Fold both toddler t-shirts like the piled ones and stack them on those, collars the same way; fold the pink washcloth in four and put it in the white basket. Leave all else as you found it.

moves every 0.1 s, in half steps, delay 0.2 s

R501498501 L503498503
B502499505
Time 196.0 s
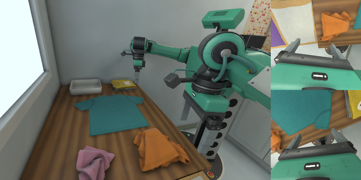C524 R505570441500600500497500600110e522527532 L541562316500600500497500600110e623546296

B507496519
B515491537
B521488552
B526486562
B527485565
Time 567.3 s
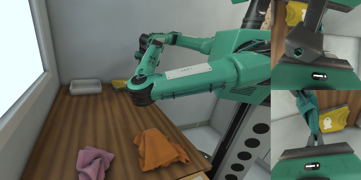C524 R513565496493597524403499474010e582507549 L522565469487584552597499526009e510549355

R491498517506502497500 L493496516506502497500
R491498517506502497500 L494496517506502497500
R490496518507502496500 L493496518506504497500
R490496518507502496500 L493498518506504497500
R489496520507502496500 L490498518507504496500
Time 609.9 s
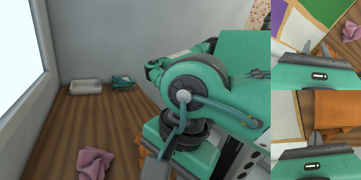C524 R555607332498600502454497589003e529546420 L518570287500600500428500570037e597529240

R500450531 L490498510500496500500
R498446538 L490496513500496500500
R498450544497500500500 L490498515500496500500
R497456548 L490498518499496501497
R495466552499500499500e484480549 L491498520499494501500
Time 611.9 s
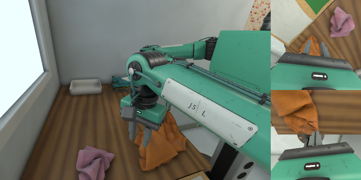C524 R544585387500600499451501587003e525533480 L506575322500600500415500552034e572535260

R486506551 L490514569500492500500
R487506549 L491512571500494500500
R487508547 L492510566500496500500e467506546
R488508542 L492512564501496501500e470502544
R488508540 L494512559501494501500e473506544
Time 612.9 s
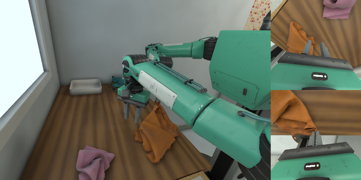C524 R536590411500600499451501587003e536532504 L501583356500600500410501543034e557539282

hold
hold
hold
hold
R501498496 L504498499
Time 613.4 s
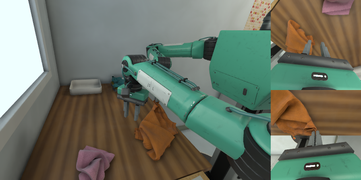C524 R536590412500600499451501587003e536532505 L501583357500600500410500543034e557539283

hold
L503500497
hold
L501498499
L503498500
L503502503500506500500
L504508507501514499503
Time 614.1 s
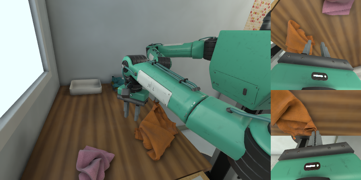C524 R536590412500600499451501587003e536532505 L501583357500600500410500543034e557539283

L506510509501518499500
L507512510503520497500
L506512511503524497500
L506514511503526497500
L507514513503526497500
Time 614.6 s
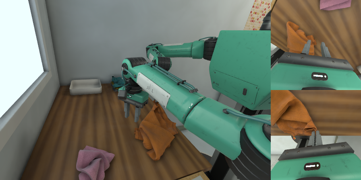C524 R536590412500600499451501587003e536532505 L502586360503600501419501559037e556541285

L507516513503528497503
L507518513503530497500
L508518511503530497500
L508518511503532497500e496502510
L507520510503534497500e496500510
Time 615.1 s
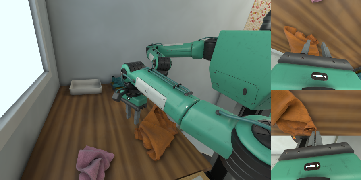C524 R536590412500600499451501587003e536532505 L503591363506600503436502577040e556543287

L507520510503534497500
L508520509504534496503
L510520507504534496500
L508520506503534497500
L508520506503534497500
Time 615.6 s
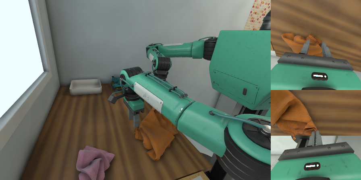C524 R536590412500600499451501587003e536532505 L505597366511599503466501594043e555544289

L508520503503532497500
L510520501503526497500
L510520501501518499500
L507520501500512500500
L507520501500506500500
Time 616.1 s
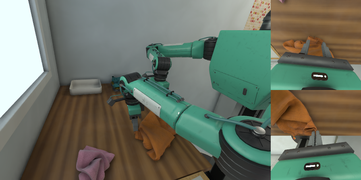C524 R536590412500600499451501587003e536532505 L506602366513599502487500599043e555546291

L507518501500504500500
L506516500500504500500
L506514500500504500500
L507514499500504500500
L506514497500504500500
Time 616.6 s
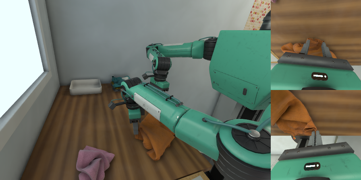C524 R536590412500600499451501587003e536532505 L508608367514599501493500600043e556549292

L506514497500504500500
L504512499
L504508499500502500500
L503504500
hold
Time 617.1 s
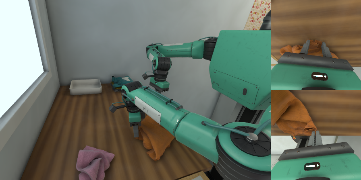C524 R536590412500600499451501587003e536532505 L508611367514599501495500600043e557551292

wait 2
L501498499
L503502497
L503504497
L504506499
L503504500
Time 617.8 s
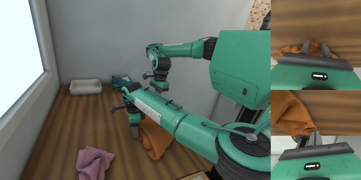C524 R536590412500600499451501587003e536532505 L509612367514599501495500600043e557551292

L503504500
L503504500
hold
L503504500500500500493
hold
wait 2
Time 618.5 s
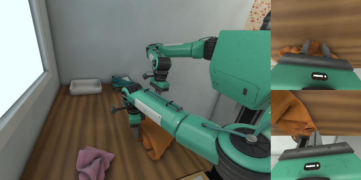C524 R536590412500600499451501587003e536532505 L509613367514599501495500600037e557551292

L503504497500500500494
hold
hold
hold
L503504500500500500494
hold
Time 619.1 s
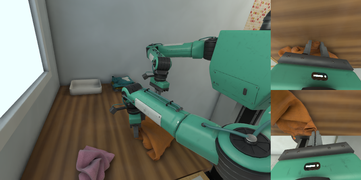C524 R536590412500600499451501587003e536532505 L509613367514599501496500600031e557551292

hold
hold
L503504497500500500493
hold
hold
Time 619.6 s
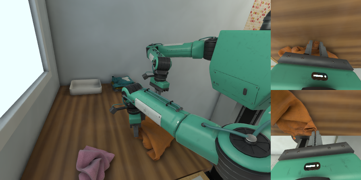C524 R536590412500600499451501587003e536532505 L509613367514599501496500600018e557551292

hold
L503504497500500500494
hold
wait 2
L504504499500500500495
hold
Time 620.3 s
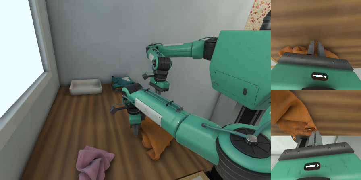C524 R536590412500600499451501587003e536532505 L509613367514599501496500600006e557551292

hold
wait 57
R494492506 L501502496
R487484513 L499500493499498501500
R480476517503502500500 L497496489
R479472518503504500500 L499494487499498501500
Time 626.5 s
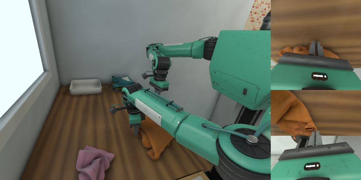C524 R534588414500600499451501587003e537531506 L508613366513599501495500600006e557551291

R477470517 L497492486500498503500
R479472518 L497490489500496503500
R480474517501502501500 L497490491
R483478514 L497492491500498503500
hold
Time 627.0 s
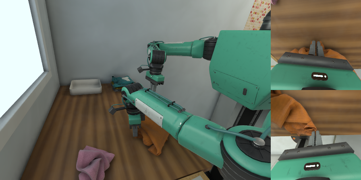C524 R528582418500600500453500588003e539527510 L507611364512599501493500600006e558550289

R499494501
hold
hold
hold
hold
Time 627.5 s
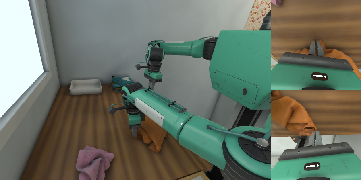C524 R527580419500600500454500589003e539526511 L507611363511599501492500600006e558550289

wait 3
R503494497e497492497
R501486499e497484497 Le500494506
R501480499e499480499 Le500490506
R503476500e499478499 Le501488507
R503470500e499472499 L501500499e503484509
R503464500e499466499 Le503482509
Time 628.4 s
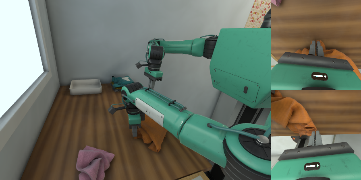C524 R527577419500600500453500589003e539522511 L507611363511599500492500600006e558548289

R504462499e499464499 Le504482510
R503458497e499462499 Le504478510
R501456499e497460497 Le504476513
R501456499e499458499 Le504476513
R501454499e499456499 Le504476513
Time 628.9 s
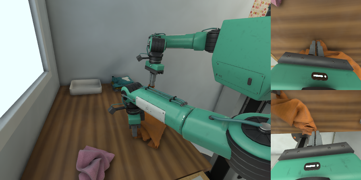C524 R527565419500600500453500589003e539512511 L507611363511599501492500600006e559543291

R503456500e499458499 Le504476513
R503456500e499460499 Le503478514
R504458499e499462499 Le503478514
R503462497e497464497 Le503478514
R503466497e497468497 Le503480514
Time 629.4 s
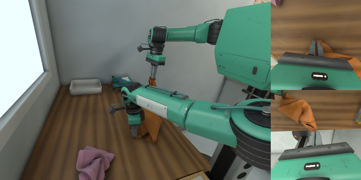C524 R527555419500600500454500589003e539501511 L507611363511599501493500600006e561536293

R501470499e499472499 Le503484511
R501476499e499478499 Le501488510
R503482500e499486496 L503496500
R503488500e500494500
Re499496496
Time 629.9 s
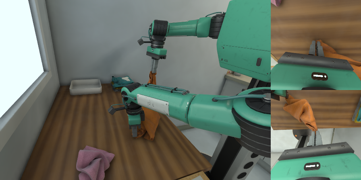C524 R527549419500600500454500589003e539494511 L507611363511599501493500600006e562532295

R501496499
hold
hold
hold
hold
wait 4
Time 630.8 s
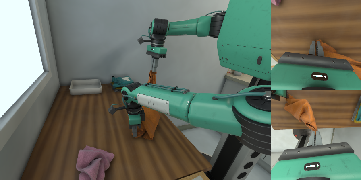C524 R527548419500600500454500589003e539493511 L507611363511599501493500600006e562532295

hold
R499492496500502500500 L503498494500498500500
R492488494 L501496490500496500500
R487484493 L504496487500494500500
R486484491 L504496487499494501500
R483482491500502503500 L503494486500492503500
R483482491 L503492486500492503500
R483480491499502501500 L504490484500492503500
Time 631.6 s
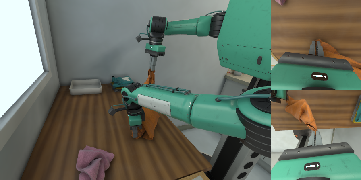C524 R524545418500600500454500589003e538492509 L507610361510599500488501599006e563531293

R483480491499502501500 L504490487499492501500
R480478491 L503488486499492501500
R479478490500502503500 L503486486501492501500
R479478490500502503500 L503482486501490501500
R479478490500502503500 L503482486500490503500
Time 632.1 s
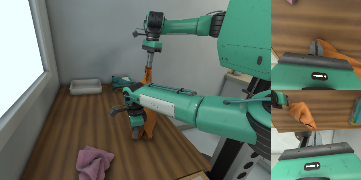C524 R518540416498600499456500590003e536490507 L508608357508600501481501598006e564531289

R477478491499502501500 L502480487499490501500
R477480491499502501500 L501478490499490501500
R476480490497504503500 L500476494500488503500
R476478490 L500474494500488503500
R476478493500502503500 L500472494500488503500
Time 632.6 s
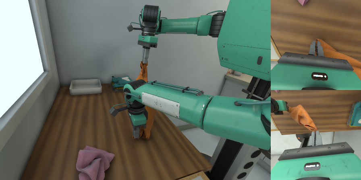C524 R512535414497600498458500591003e534488504 L508603354507600501472501596006e565529285

R476478496500502503500 L499468496499486504500
R472478503499502504500 L499460499497482506500
R469476511499502504500 L499450501496482504500
R466476522499504504500 L499442501496482504500e489474494
R464478529499504504500e508486514 L499436501497482506500
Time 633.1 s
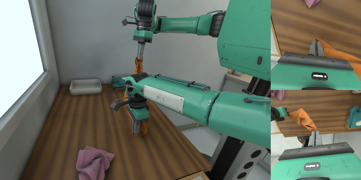C524 R504530413494600497460500591003e533486503 L507595353503600501459500591006e565526282

R460478536500502506500 L499430501497480506500
R460478539500502506500 L499424501496480504500
R460480542499502504500 L499422501496480504500
R459482544499502504500 L497420503497482506500
R462484541499504504500 L497424503497482506500
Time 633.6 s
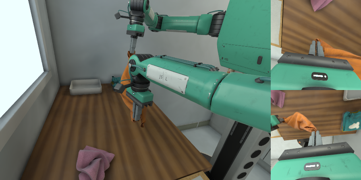C524 R493525422490599496462500592003e537483508 L506577354498600497443501582006e562519281

R464486538 L497426503496482504500
R466488534500502503500 L496430504496482504500e482464507
R466490531499502504500 L494432503496484504500
R467492529500502506500 L493436504496486504500
R470492527 L493438507496488504500
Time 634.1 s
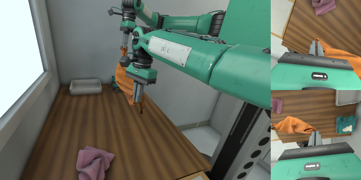C524 R483522432488599495464500593003e540483512 L504558355494600494430500572006e559510281

R472492525500502503500 L490440510496488504500e479462521
R473492524499502504500 L490442510497488503500e477442517
R476492524499502504500 L489442511496490501500e479440518
R476494524500502503500 L486444511496490504500e481442518
R477494522500502503500 L486446514496490504500e481444524
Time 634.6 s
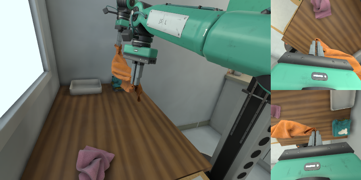C524 R474520440484599494465500594003e541483514 L500541358492599489422501563006e554498285

R479494521500502503500 L487450513497490503500e483446525
R480494520499502504500 L487452513497490503500e484446527
R481496518e499496499 L486454511497490503500e487446524
R483496517500502503500e496494499 L487456513497492503500e489456525
R484496515 L489460511497494503500e490468527
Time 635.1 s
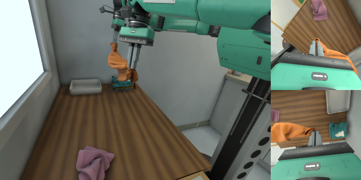C524 R467520446482598493467500594003e542482515 L496528362490598484417500555006e550484291

R487498513 L490466510499494501500e491468525
R487496510500500503500 L491470508499494501500e494458523
R493494507 L494476503e497466514
hold
hold
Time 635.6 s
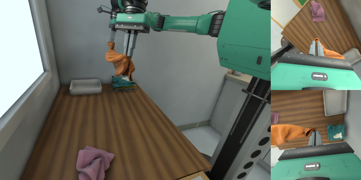C524 R463519450481598493467500594003e542482515 L493521365490598482414500551006e548474296

hold
hold
R503498497
hold
R504498496
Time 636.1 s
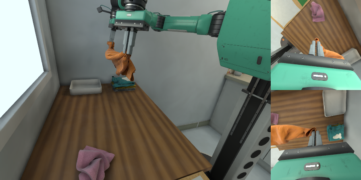C524 R463519450480598493467500594003e542482515 L492520365490598482414500551006e548474296

hold
hold
hold
hold
hold
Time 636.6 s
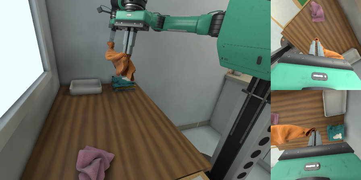C524 R463519449480598493467500594003e542482515 L493520365490598482414500551006e548474296

hold
hold
hold
hold
hold
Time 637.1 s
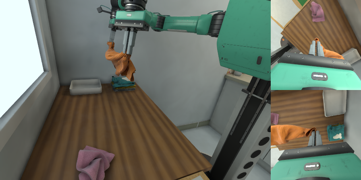C524 R463519450480598493467500594003e542482515 L493520365490598482414500551006e548474296

hold
R520514503 L521516504
R538532510500500497500 L538534510501500499500
R549546516501500496500 L551546514503500497500
R554550517501500496500 L552550516504500499500
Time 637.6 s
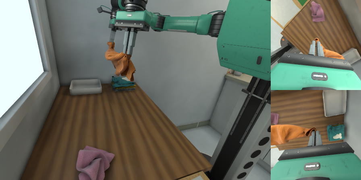C524 R466522450481598493467500594003e544484518 L495523365490598482414500551006e549476295

R556556517501500496500 L556558515504500499500
R556558517501500496500e531514528 L559562515503500497500e501536490
R558562519503500494500e530512527 L559564517504500496500e504536493
R558564519503500494500e530516524 L558564519506498497500
R556568517501500493500e527516521 L556568517506498497500
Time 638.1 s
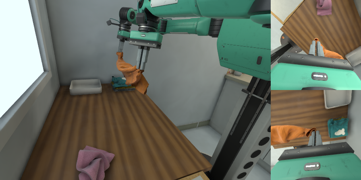C524 R479536455484599495467500594003e553488526 L509538370492599485414500551006e550485292

R552568516 L554570515506500497500
R548570514501502496500 L549572513506500497500
R544570513503500494500 L545570512506500497500
R537570512503500494500 L538570510506500497500
R532570510501500493500 L532572507506500497500e508542500
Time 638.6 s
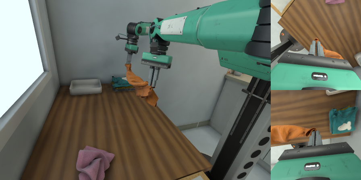C524 R492555460489599496467500595003e560492531 L522556375494599490414500551006e551498290

R524566507501500493500 L524568504506500497500
R517566506503500494500 L516566502506500497500
R508562503 L509564497504500496500
R503560500501500499500 L504562496503500497500
R499558499500500497500 L499558496503500500500
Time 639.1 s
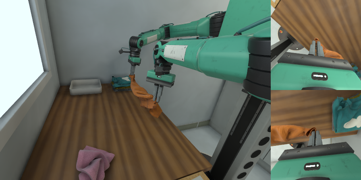C524 R498574462495600498467500594003e561498531 L528575376497600495414500551006e554509290

R494556497501500496500 L496556496503500500500e507524501
R490552496e479520479 L492554491
R487550496e476518476 L489552491501500499500
R484544496501500499500 L486546491504500499500
R483542494 L485544490
